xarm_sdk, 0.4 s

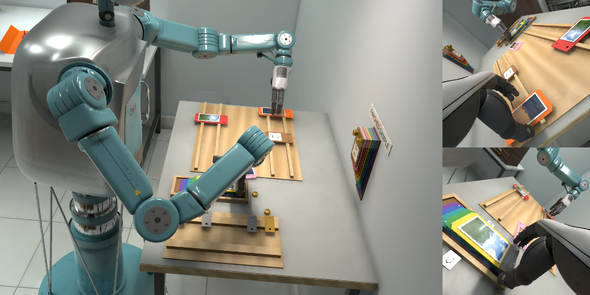R 447 -101 38, 0 1 -100, -3 100 1, 66, tips 15 7 125, 21 88 126, 4 87 126. L 560 348 40, 0 0 -100, -1 100 0, 65, tips 15 -6 124, 21 -87 126, 4 -87 125. Base. Camera 390 -1080 808, 0 83 -56, 100 5 7
right.set_servo_cartesian([447.4, -101.3, 38.1, 179.4, 0.2, -178.3])
right.set_gripper_position(582)
right.move_thumb(15.3, 6.5, 124.5)
right.move_index(21.0, 87.5, 125.7)
right.move_middle(4.4, 87.0, 125.5)
left.set_servo_cartesian([560.1, 348.1, 40.0, -179.8, -0.2, -179.1])
left.set_gripper_position(579)
left.move_thumb(14.9, -6.5, 123.9)
left.move_index(20.9, -87.1, 125.7)
left.move_middle(4.1, -86.6, 125.1)
base.move(0.0, 0.0, 0.0)

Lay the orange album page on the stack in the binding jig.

right.set_servo_cartesian([453.1, -122.5, 81.2, 179.5, 0.2, -178.4])
right.set_gripper_position(577)
right.move_thumb(15.2, 6.9, 124.5)
right.move_index(21.0, 87.3, 125.8)
right.move_middle(4.4, 86.7, 125.5)
left.set_gripper_position(582)
left.move_thumb(15.1, -6.0, 123.9)
left.move_index(20.9, -87.3, 125.7)
left.move_middle(4.1, -86.5, 125.1)
